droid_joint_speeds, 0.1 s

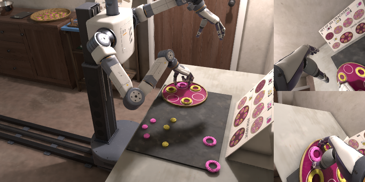R joints 44 23 -62 119 28 -87 43, 464 13 39, 0 0 -100, 87 50 0, 66, tips 15 6 125, 24 87 125, 6 87 125, -10 40 64, -21 39 57. L joints 113 14 -85 82 76 -90 68, 599 -15 356, 0 0 -100, -100 0 0, 96, tips 15 12 123, 21 -106 124, 4 -106 125, -13 -107 122, -28 -104 102. Torso joints 641. Base. Camera 781 -1353 894, -35 76 -54, 92 38 -6

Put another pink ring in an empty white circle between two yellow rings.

[0.19, 0.18, 0.10, 0.06, 0.32, 0.01, -0.07, 0.26, 0.000, 0.000, 0.000, 0.000, 0.000, 0.000, 0.000, 0.000, 0.000, 0.000, 0.000, 0.000, -0.003, 0.001, 0.010, 0.00, -0.01, 0.00, -0.01, 0.00, 0.00, 0.00, 0.00, 0.000, 0.000, 0.000, 0.000, 0.000, 0.000, 0.000, 0.000, 0.000, 0.000, 0.000, 0.000, 0.000, 0.000, 0.000, -0.002, 0.000, 0.000, 0.00]
